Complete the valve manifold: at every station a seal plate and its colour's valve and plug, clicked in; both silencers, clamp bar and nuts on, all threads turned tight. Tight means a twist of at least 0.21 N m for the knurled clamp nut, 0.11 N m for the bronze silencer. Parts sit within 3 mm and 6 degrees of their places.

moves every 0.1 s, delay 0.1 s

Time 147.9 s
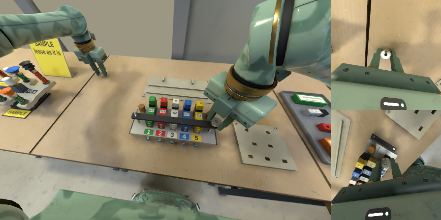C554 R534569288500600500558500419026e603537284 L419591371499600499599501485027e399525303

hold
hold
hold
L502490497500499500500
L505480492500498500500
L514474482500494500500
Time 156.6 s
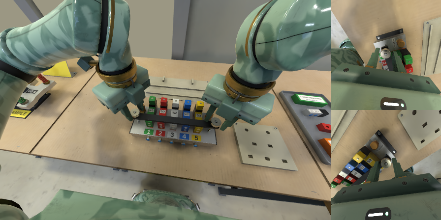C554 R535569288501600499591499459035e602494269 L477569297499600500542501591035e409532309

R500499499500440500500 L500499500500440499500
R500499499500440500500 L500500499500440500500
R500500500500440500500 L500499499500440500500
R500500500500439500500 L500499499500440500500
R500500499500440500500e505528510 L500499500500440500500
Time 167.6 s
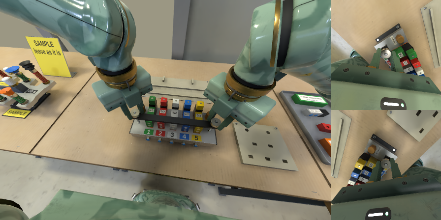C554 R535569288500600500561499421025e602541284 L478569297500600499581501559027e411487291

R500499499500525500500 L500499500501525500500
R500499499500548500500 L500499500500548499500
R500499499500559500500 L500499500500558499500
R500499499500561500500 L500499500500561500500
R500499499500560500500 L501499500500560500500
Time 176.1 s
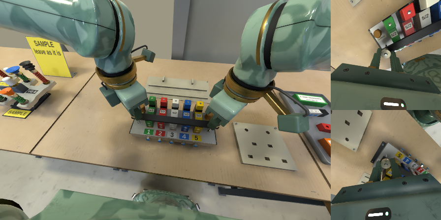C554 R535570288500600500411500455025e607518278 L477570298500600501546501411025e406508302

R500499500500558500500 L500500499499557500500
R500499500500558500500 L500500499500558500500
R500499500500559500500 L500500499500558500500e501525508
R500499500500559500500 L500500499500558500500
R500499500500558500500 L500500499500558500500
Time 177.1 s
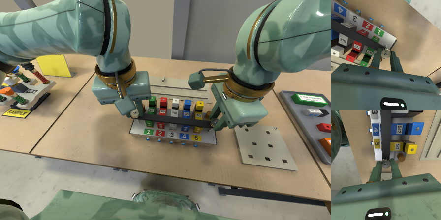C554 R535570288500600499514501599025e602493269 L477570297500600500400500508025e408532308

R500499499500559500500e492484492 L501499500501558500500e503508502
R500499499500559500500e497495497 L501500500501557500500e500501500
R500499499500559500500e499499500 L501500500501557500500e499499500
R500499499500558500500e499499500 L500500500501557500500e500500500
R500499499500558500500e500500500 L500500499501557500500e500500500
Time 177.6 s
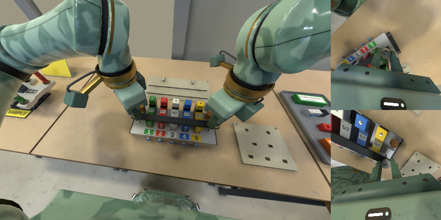C554 R535570288501600499594500534025e600489267 L477570297500600500459500591025e409534309

R500499499500558500500e500501501 L501500499501557500500e501500500
R500499499500559500500e500500500 L501500499501557500500
R500499499500559500500 L501500499501558500500
R499499499500559500500 L501499499501558500500
R499499499500555500500 L501499499501554500500
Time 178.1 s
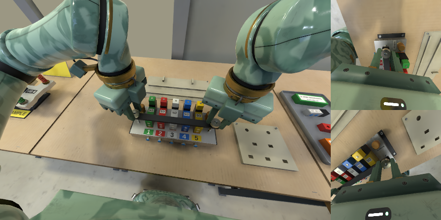C554 R535570288501600499574499433025e597485265 L477570297500600500560500580025e411539309

R499499499500535500500 L501499499500534500500
R499499499500513500500 L501499499500513499500
hold
hold
L501499499500500500510
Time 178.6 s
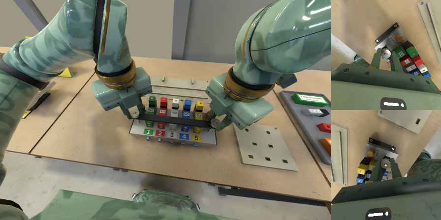C554 R535570288501600499541499409025e594481263 L477570297500600500587500550025e412542310

hold
L500500499500497499500
L499500499500479499500
L499500499500460500500
L500499499500451500500
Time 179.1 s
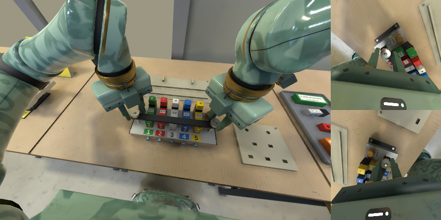C554 R535570288501600499541499409025e594481263 L477570297500600500575500566035e411539310

L500499499500449499500
L499499499500449499500
L499499500500450500500
L500499500500450500500
L500500499500453499500
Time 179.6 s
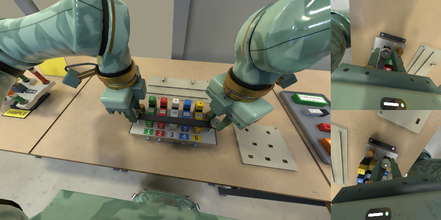C554 R535570288501600499541499409025e594481263 L477570297500600500491500600035e408527308

L499500499500470499500
hold
L500499500500499500500
hold
L500499499500500500465
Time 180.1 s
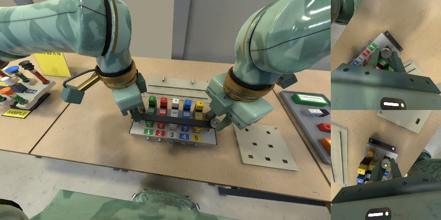C554 R535570288501600499541499409025e594481263 L478570297500600500456500590035e407525307

hold
hold
hold
L499500499500502500500
L500500499500509500500
L500500499500515500500
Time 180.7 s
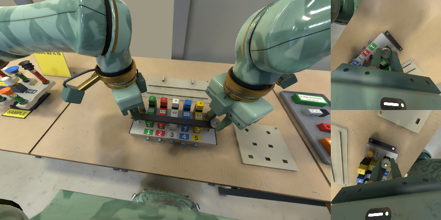C554 R535570288501600499540499409025e594481263 L477570297500600500458500591026e407525307

L500500499500512500500
hold
hold
R500499499500500500500
hold
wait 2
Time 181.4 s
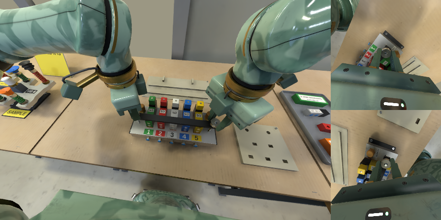C554 R535570288501600499540499409025e594481263 L478570297500600500470500595026e407526307

R500499499500500500510 L499500499500501500510
hold
hold
hold
L500498499
R500491500e505501498 L500491499
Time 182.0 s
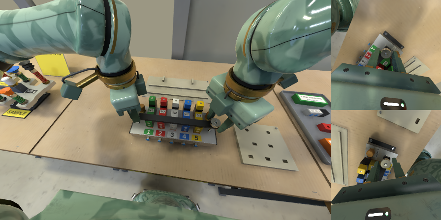C554 R535570288501600499540499409035e594481263 L477570297500600500470500596036e407526307

R501481499e511503495 L499481500
R514478501e525510490 L488476505
R530481503500500500535e535515484 L474477511500500501535
R539486505e539520481 L465482515
R542489506500500500500e538523480 L461487517
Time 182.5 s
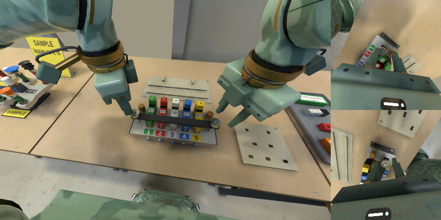C554 R543561289501600499540499409056e608487256 L470560300500600500470500596068e398520302

R544492506e536527480 L458491518
R544493506e533528480 L458494519
R545495505 L458496518
R545496505e523523479 L458498519e474503474
R543498506e520526482 L458501518e478504474
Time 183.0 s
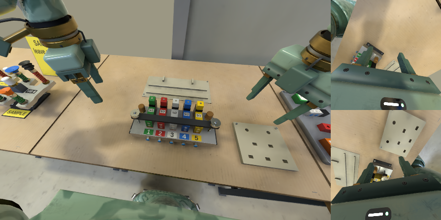C554 R567557292500600499540500409070e624501244 L448556310500600500471500596071e382523289

R543501506 L460503517
R532506505 L471508513
R517510502 L485511507
R507510500 L494511502
R502506500 L498506500500500500500
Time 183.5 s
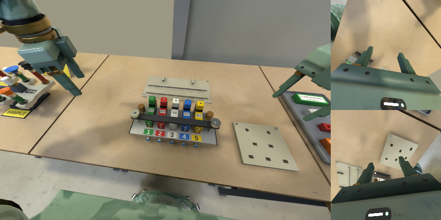C554 R582559294500600499541499409070e630510239 L434560317500600500470500596071e375527282

R500502500 L500502500
hold
R500500499
hold
hold
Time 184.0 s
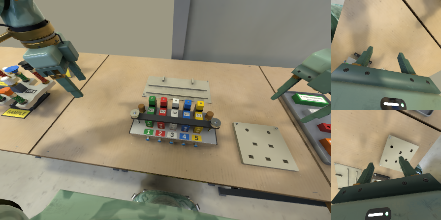C554 R583561294500600499541499409070e630510239 L434561317500600500470500596071e375528282

hold
hold
hold
hold
hold
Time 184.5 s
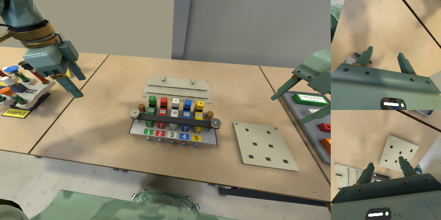C554 R583561294500600499541499409070e630510239 L434561317500600500470500596071e375528282

done
